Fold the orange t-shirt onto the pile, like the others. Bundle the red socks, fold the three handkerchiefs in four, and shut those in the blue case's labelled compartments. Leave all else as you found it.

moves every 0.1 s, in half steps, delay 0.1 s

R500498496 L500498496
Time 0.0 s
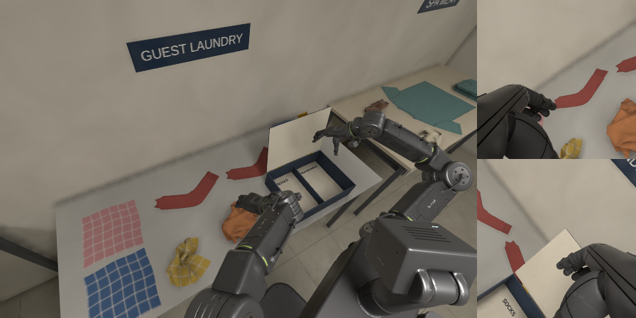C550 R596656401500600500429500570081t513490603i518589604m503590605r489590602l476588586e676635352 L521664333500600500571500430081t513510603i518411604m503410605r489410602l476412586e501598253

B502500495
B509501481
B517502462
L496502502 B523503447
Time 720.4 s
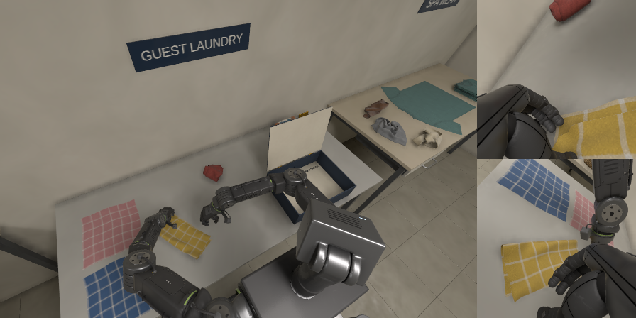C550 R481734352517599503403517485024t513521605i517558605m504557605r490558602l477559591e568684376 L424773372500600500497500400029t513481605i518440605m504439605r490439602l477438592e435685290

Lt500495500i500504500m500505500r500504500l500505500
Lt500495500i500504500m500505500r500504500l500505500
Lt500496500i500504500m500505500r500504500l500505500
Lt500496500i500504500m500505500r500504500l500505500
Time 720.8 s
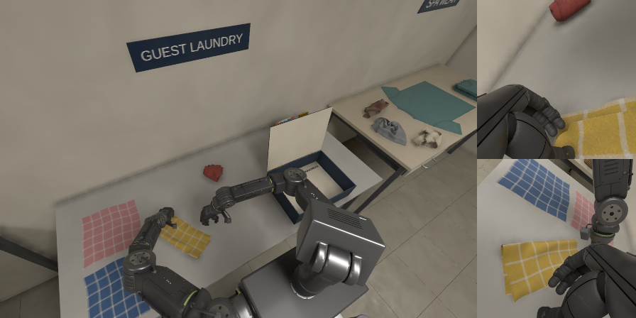C550 R481734352517599503403517485024t513521605i517558605m504557605r490558602l477559591e568684376 L424773372500600500497500400017t513475605i518445605m504446605r490444602l477444592e435685290

Lt500495500i500504500m500505500r500504500l500505500
Lt500495500i500504500m500505500r500504500l500505500
Lt500495500i500504500m500505500r500504500l500505500
Lt500495500i500504500m500505500r500504500l500505500
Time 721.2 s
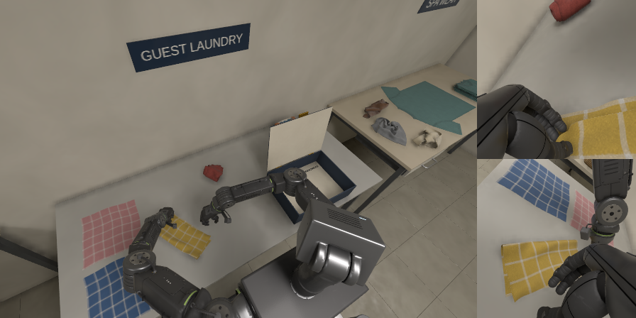C550 R481734352517599503403517485024t513521605i517558605m504557605r490558602l477559591e568684376 L424773372500600500497500400007t513470605i518449605m504452605r490449602l476450592e435685290

Lt500495500i500504500m500505500r500504500l500505500
Lt500495500i500505500m500505500r500504500l501505500
Lt500495500i500505500m500505500r500504500l501505500
Lt500494500i500505500m500505500r500504500l501505500
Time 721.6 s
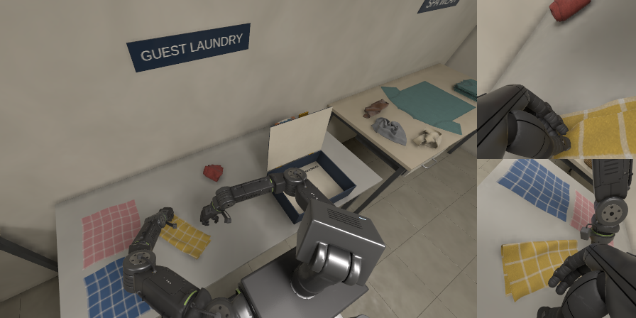C550 R481734352517599503403517485024t513521605i517558605m504557605r490558602l477559591e568684376 L424773372500600500497500400000t513466605i518453605m504456606r490453602l477455592e435685290

Lt500493499i500506499m500506499r500504500l500504500
Li500507499r500505500
Lt499496499i500507498r500505500
Lt500489497i499504498m500503498r500505500
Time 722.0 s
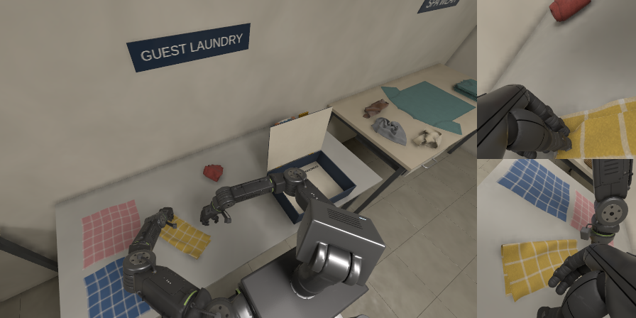C550 R481734352517599503403517485024t513521605i517558605m504557605r490558602l477559591e568684376 L424773372500600500497500400000t513467606i519456606m503459607r490459602l477460592e435685290

Lt500484495i499506498m500505498
Lt501480493i498507497m500505497
hold
Lt501481494
hold
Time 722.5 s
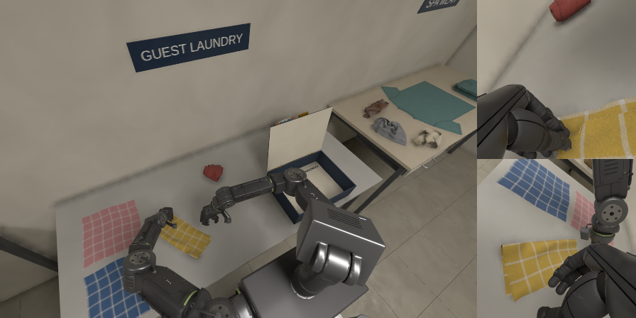C550 R481734352517599503403517485024t513521605i517558605m504557605r490558602l477559591e568684376 L424773372500600500497500400000t513466606i517457606m502460606r490462602l477460592e435685290

hold
L503494499i500508497
L504490500
L504484500
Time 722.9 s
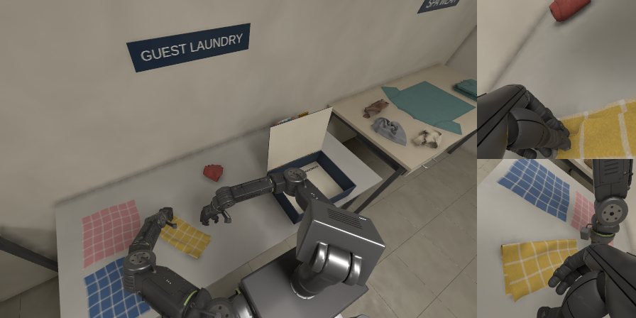C550 R481734352517599503403517485024t513521605i517558605m504557605r490558602l477559591e568684376 L424773372500600500497500400000t513466606i518457606m502460606r490462602l477460592e434685290

L504478500
L505476503500498500500
L508476502
L510478506
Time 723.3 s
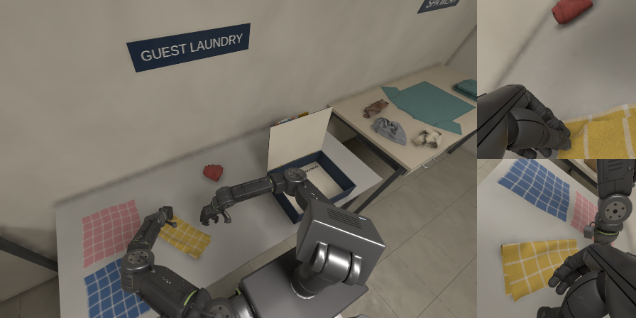C550 R481734352517599503403517485024t513521605i517558605m504557605r490558602l477559591e568684376 L425771372500600501498501400000t513466606i518457606m502460606r490462602l477460592e434682290

L510480506
L510482506
L509486505
L506490501
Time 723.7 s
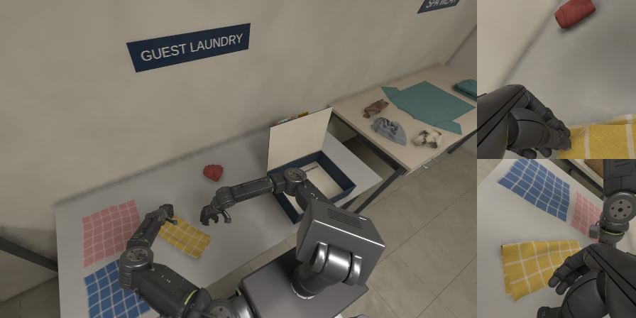C550 R481734352517599503403517485024t513521605i517558605m504557605r490558602l477559591e568684376 L426767373500600500498500400000t513466606i518457606m502460606r490462602l477460592e433679291

hold
hold
hold
L507502504
L511506509
